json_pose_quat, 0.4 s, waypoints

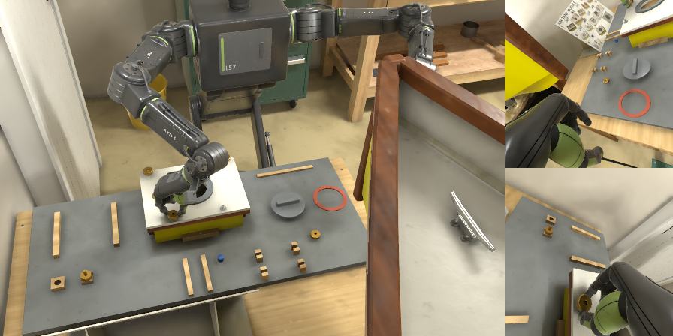R 536 -295 134, 1 0 -100, -45 -90 0, 9, tips 13 30 124, 15 63 125, 7 45 63, -10 43 56, -22 42 51. L 497 297 190, 1 0 -100, -68 73 -1, 22, tips 15 -21 124, 15 -73 125, 7 -43 74, -10 -40 66, -21 -39 60. Base. Camera 1373 -309 1095, -69 18 -70, 25 97 1
{"right": {"position": [0.536, -0.295, 0.134], "rotation": [0.001, 0.974, -0.229, 0.004], "gripper": 0.009, "thumb": [0.013, 0.030, 0.124], "index": [0.015, 0.063, 0.125], "middle": [0.007, 0.045, 0.063], "ring": [-0.010, 0.043, 0.056], "little": [-0.022, 0.042, 0.051]}, "left": {"position": [0.497, 0.297, 0.190], "rotation": [0.003, -0.368, 0.930, -0.003], "gripper": 0.022, "thumb": [0.015, -0.021, 0.124], "index": [0.015, -0.073, 0.125], "middle": [0.007, -0.043, 0.074], "ring": [-0.010, -0.040, 0.066], "little": [-0.021, -0.039, 0.060]}, "base": [0.000, 0.000, 0.000]}

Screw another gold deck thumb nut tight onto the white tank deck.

{"right": {"position": [0.538, -0.296, 0.134], "rotation": [0.004, 0.915, -0.404, 0.005], "gripper": 0.000, "thumb": [0.019, 0.043, 0.120], "index": [0.017, 0.051, 0.121], "ring": [-0.010, 0.044, 0.056], "little": [-0.021, 0.042, 0.051]}, "left": {"position": [0.497, 0.296, 0.190], "rotation": [0.004, -0.368, 0.930, -0.003], "gripper": 0.023, "thumb": [0.015, -0.020, 0.124], "index": [0.014, -0.073, 0.126], "ring": [-0.010, -0.041, 0.065]}, "base": [-0.001, 0.000, 0.000]}
